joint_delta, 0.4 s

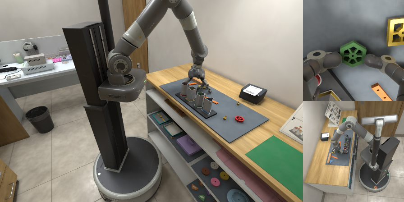R joints -28 37 9 110 -21 39 21, 479 299 26, 2 0 -100, 97 24 1, 34, tips 0 -31 158, 30 108 169, 0 27 160, -30 108 170. Torso joints 775. Base. Camera 406 -703 605, -20 79 -58, 97 23 -2

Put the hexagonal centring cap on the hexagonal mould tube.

R527442518504498563441485t500506497i500491505m500490496r500491505 B500500500
